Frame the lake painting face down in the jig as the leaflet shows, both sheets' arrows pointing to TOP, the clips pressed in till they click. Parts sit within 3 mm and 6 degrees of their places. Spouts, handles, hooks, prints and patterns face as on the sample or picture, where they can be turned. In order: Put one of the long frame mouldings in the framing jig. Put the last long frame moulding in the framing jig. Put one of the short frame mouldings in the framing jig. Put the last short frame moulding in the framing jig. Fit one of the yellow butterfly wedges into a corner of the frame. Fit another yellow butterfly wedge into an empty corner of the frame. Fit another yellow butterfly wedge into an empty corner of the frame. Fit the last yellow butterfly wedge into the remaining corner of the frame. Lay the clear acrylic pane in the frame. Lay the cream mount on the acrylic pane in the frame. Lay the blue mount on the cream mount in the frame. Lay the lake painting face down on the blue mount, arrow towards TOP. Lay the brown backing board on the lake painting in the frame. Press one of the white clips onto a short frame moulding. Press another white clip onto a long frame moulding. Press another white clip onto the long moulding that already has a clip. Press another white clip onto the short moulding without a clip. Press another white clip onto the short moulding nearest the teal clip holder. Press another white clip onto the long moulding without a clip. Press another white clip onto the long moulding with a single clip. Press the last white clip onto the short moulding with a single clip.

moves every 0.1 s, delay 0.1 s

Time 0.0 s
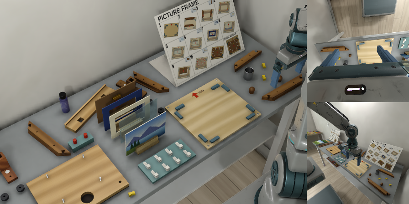C547 R612740503500600500419500441110e597636428

hold
B505500500
B518500500
B535500500
B548500500
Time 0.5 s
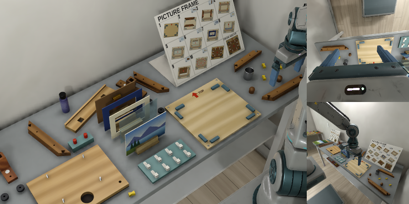C547 R608740507500600500419500441110e593636433

B552500500
B546500500
B532500500
B515500500
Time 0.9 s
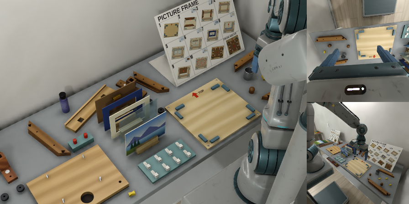C547 R597740523500600500419500441110e583636448

hold
hold
hold
hold
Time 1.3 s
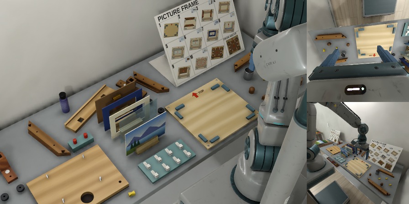C547 R597740523500600500419500441110e582636448

hold
R498500499500500500460
R489499498500500500460
R476499496501499501460
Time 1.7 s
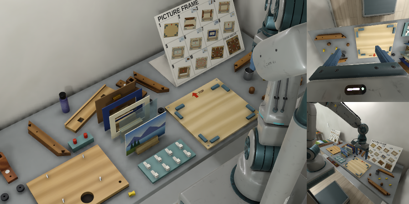C547 R595740523500600500419500441070e582636448

R461498493501498502474
R450498490502498502500
R443497489502498502500
R441497488502498502500
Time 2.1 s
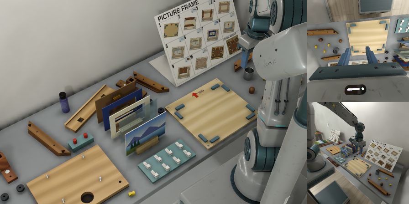C547 R577739520498600503420500439044e578634442

R441497489502498503500
R441498489502498503500
R441498489502498503500
R441497489502497502500
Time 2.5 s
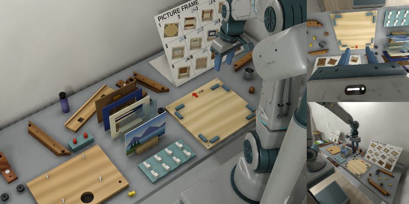C547 R553738515494600505422499437044e575633439

R441498490502498502500
R441499490502498503500
R441503489502498503500
R442506489502497503500
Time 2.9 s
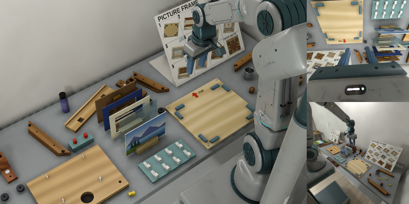C547 R529738511491599508424499435044e570634439

R442510490502498502500
R442513490502498502500
R442515490502498503500
R443516489502497503500
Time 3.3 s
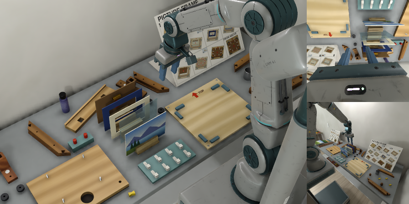C547 R506743507488599510426498433044e562636445

R443516490502498503500
R443516490502498502500
R443516490503498502500
R443516490503498502500
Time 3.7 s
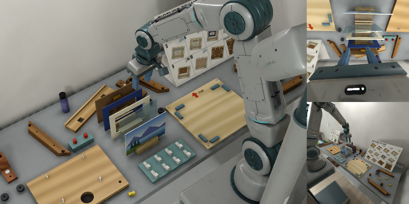C547 R483749503485598513428498430044e550641451

R443516490503498503500
R443516490502498503500
R443516490502497503500
R443515490502497502500
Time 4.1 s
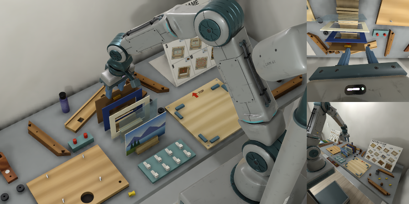C547 R460756498482597515430498428044e536649454

R443516490503498502500
R443516490503498502500
R443517489503498503500
R444519490502498503500
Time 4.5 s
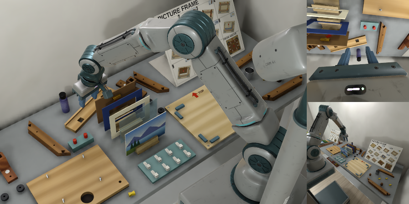C547 R437762494479596518433499426044e520660454

R447525491502498502500
R451532492502498502500
R457539492502499502500
R461544493502499502500
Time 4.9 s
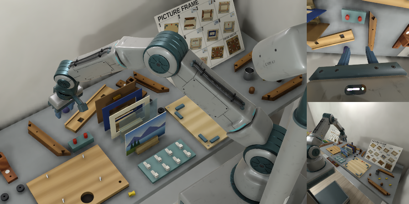C547 R417774490476595520434500425044e505676453

R465546495502499502500
R468545496
R475537496501499501500
R483527497501499501500
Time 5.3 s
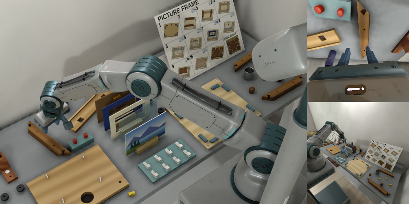C547 R405792488475594521435500424044e495696452

R491514499
hold
hold
hold
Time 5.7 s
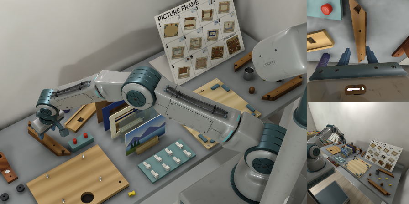C547 R402796488474594522436500423044e493700451

hold
hold
R497507498
R494515496
R495521495
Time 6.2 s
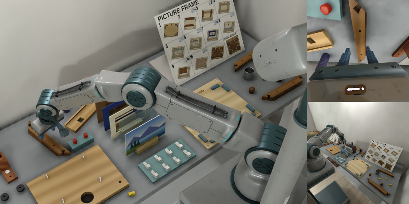C547 R401798487474594522436500423044e492703451

R497518498
R500511500
hold
hold
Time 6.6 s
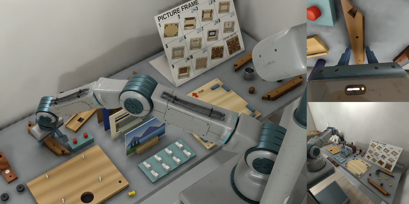C547 R401803486474594522436500423044e491707451

hold
hold
R500500500500500500460
R500500500500500500460
R500500500500500500472
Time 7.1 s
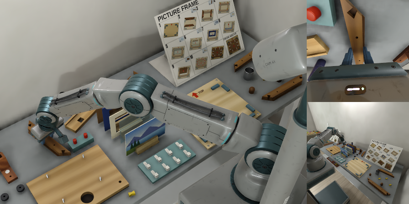C547 R401803486474594522436500423029e491707451

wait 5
R499489500
R498476500
R496460500500499500500
R497452501500498500500
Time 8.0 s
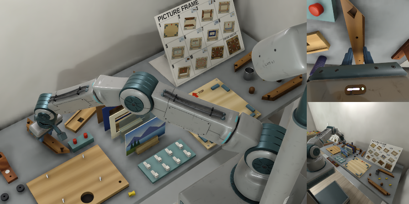C547 R400795486474594522436500423029e492703450

R504446504500497500500
R514444506500496499500
R520444507500495499500
R524447507500494499500e526456510
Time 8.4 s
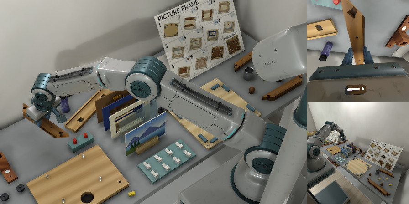C547 R404774488473594521440501420029e498687452

R532456510499492498500
R542465514499490498500
R550479517499488498500
R554489518499486498500
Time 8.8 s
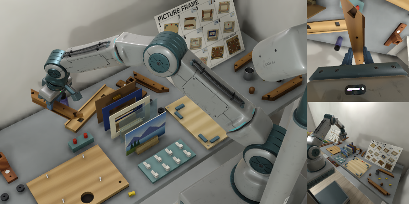C547 R419759493473595516451501413029e513670457

R556497518499486497500
R556499518499486498500
R556501518499486498500
R556501519499486498500
